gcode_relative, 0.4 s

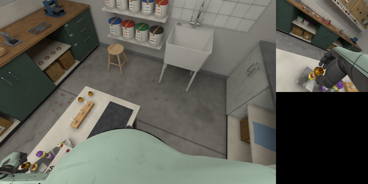R 349 576 144, 0 -1 -100, 90 43 -1, 36, tips 20 29 149, 31 83 150, 8 83 150, -13 49 79. Base. Camera 97 -23 953, 53 -18 -83, -32 -95 0

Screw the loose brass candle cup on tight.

G91 G1 X0.6 Y0.2 Z0.1 A-0.2 B-0.2 C27.0 S35.9
